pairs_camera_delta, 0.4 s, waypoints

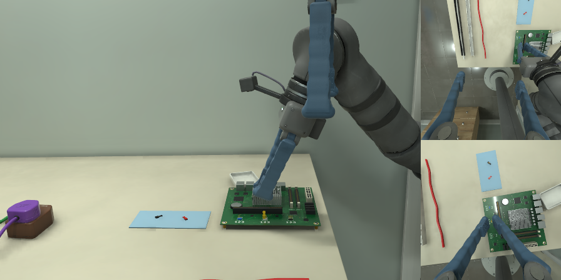R 92 83 725, -34 89 30, 14 -27 95, 9. L 140 -54 531, 6 96 26, 30 -27 92, 124. Camera 342, -6 -96 -26

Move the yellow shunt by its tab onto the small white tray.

R: position x=+1 y=+38 z=+10 rotation rx=-1.7 ry=+2.1 rz=-7.8 grip=+1
